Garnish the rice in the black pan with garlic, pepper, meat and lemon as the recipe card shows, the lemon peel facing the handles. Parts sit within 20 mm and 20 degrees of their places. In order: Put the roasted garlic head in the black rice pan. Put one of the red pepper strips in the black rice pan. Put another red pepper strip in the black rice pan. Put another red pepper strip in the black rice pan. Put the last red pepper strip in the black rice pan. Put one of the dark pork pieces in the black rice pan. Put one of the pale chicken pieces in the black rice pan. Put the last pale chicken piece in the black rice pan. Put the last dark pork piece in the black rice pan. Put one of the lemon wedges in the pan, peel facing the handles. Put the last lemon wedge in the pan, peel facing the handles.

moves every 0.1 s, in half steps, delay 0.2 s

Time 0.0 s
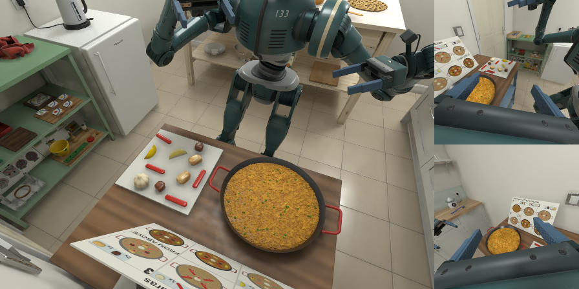C549 R499553392533527409407494464110e447605457 L586589384405531501508522597110e662627430

hold
B500502501
B500505502
B501511504
B501517506
B502522507
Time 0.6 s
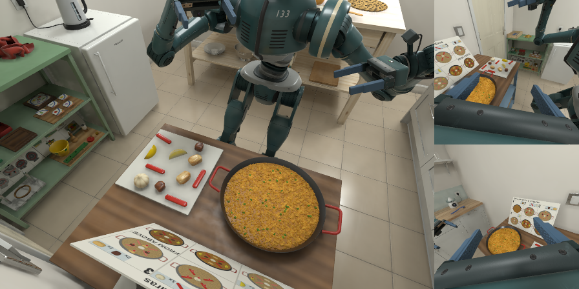C549 R500553391533526410407494464110e448605456 L588589383405531501508522597110e663627430

B502526509
B502530511
B502533512
B502535512
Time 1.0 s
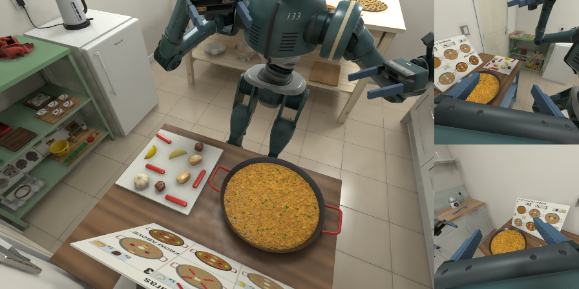C549 R510553384536526410408494462110e456605449 L598589378405531498506522597110e671627427

B502536513
B502537513
B503536513
B503534512
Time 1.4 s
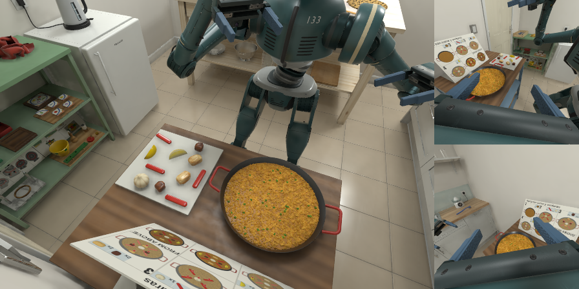C549 R527553374539527412409494458110e470605437 L616589372405531495502522597110e686627423

B502532511
B502529510
B502526509
B501522508
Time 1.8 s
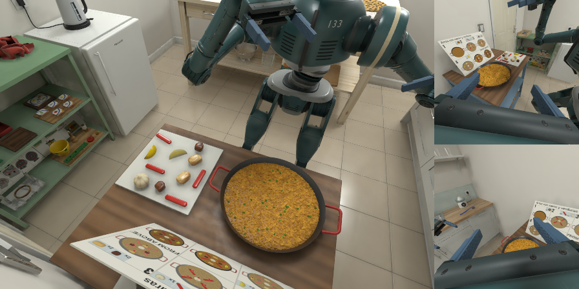C549 R544553364542527413411494455110e484605425 L632589366405531492499522597110e701627419

B501517506
B501511504
hold
hold
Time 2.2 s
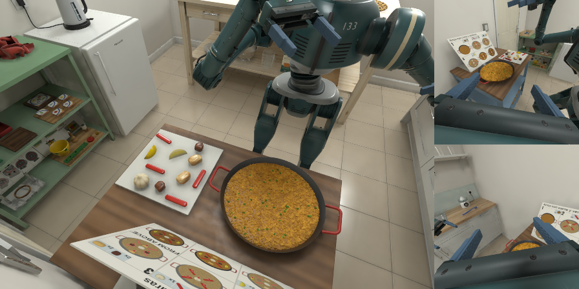C549 R554553359544527414412494453110e494605418 L642589362405531490496522597110e711627417

hold
hold
hold
R500502500 L500502500
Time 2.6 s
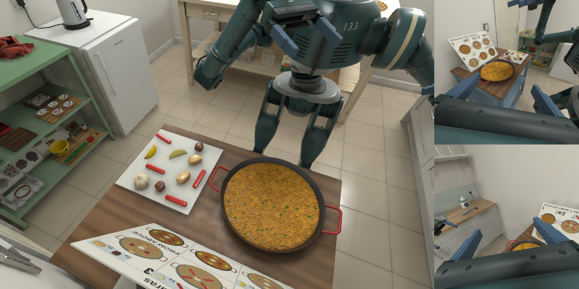C549 R554553359544526414412494453110e495605417 L642589362406531489496522597110e712627417

R500512500e500512500 L500512500e500512500
R500528500e500530500 L500530500e500530500
R500544500e499544502 L500544500e499542502
R500552500e500552504 L500552500e497548505
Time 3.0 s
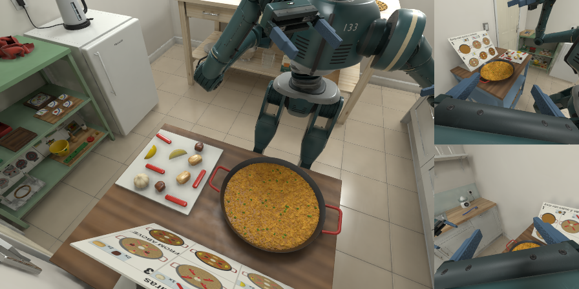C549 R554555359544526414412494453110e495606417 L642591362406531489496522597110e712628417

R500550500e500548504 L500548500e497546505
R500542500e499542502 L500542500e500542500
R500536500e499536497 L500536500e502538497
R500530500e501532494 L500530500e504536493
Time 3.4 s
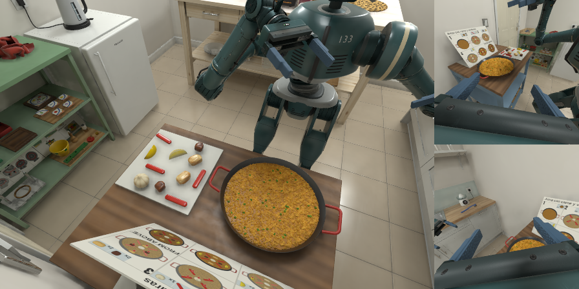C549 R554566359544527414412494453110e495616418 L642601362405531489496522597110e711637418

Le504520493
R500502500
L500500500
hold
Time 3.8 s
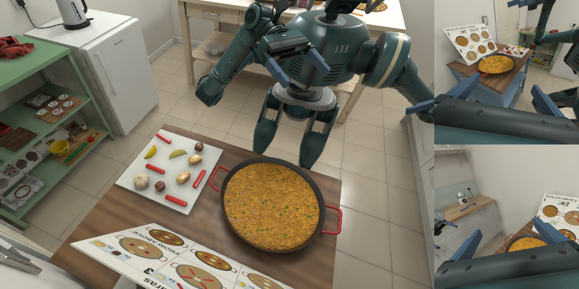C549 R554571359544526414412494453110e495622417 L642606362405531489496522597110e712644417

hold
R480502498502508501500
R458504496504518500500
R436504495504528500500
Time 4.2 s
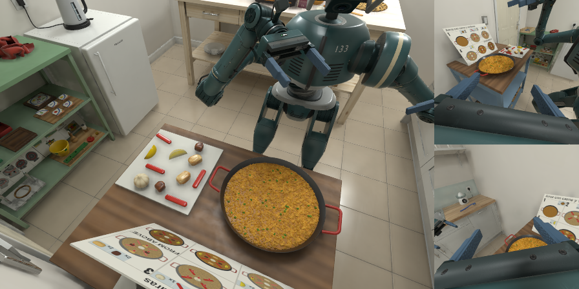C549 R554571359544527414412494453110e495622417 L642606362405531489496522597110e712644417

R423506492506534501500
R416508492509536501500
R412510492509538501500
R412512492507538500500
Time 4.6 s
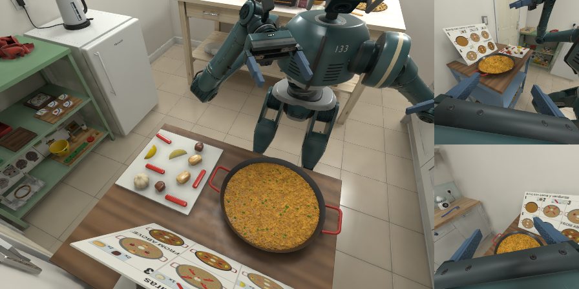C549 R539572357524531408404495473110e490620420 L642606362405531489496522597110e712644417

R414514493507538500500
R412516495507536500500
R412516495508536498500e473482530
R412518495508538498500e467476536
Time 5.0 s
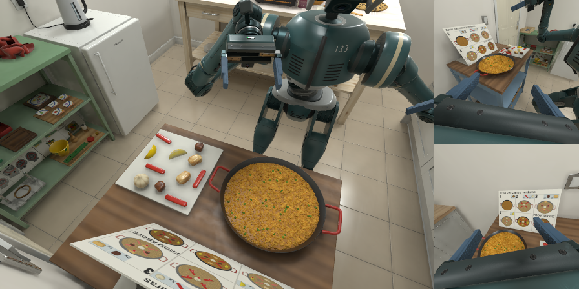C549 R521574356498536407400496500110e485618425 L642606362405531489496522597110e712644417

R412520495508538498500e469472537
R412524495506536497500e475482534
R413524498506536497500e480482530
R413528498506538497500e481482528
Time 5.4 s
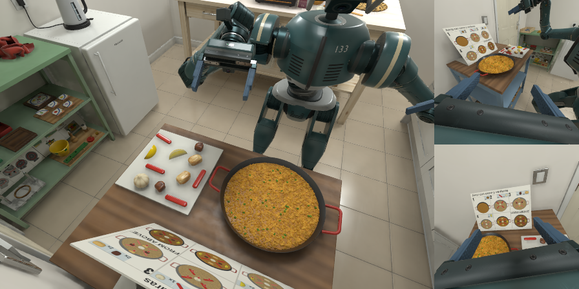C549 R502578354474542413404497528110e479614433 L642606362405531489496522597110e712644417

R411532497508538495460e484482523
R410538496506536494460e485482526
R411542497506536494461e489488523
R410550496506536494500e492496518
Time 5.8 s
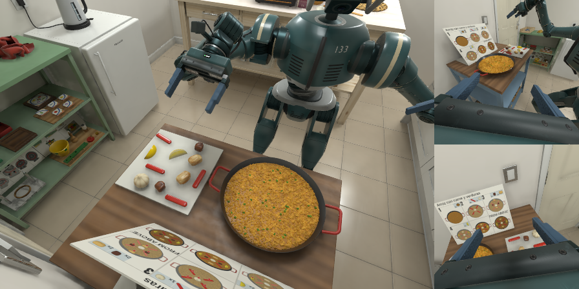C549 R482585354453547426415498553102e475610439 L642607362406531489496522597110e712644417

R412560495506536494500e493498517
R414570493503534495500e495506513
R420574494503530495500e499512506
R430586493503526495500e502528504
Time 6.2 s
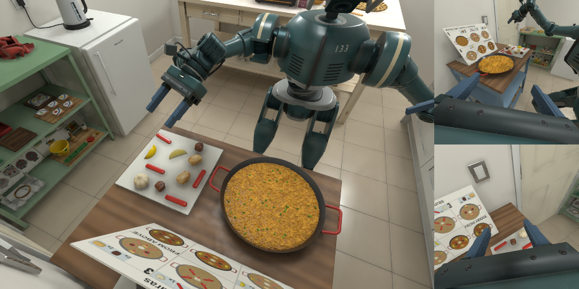C549 R463596352437552442432499573067e473608443 L642606362406531489496522597110e712644417

R440590492502522497500
R451598492501516498500
R459602490501510498500e501526510
R468604491501506498500e499518513
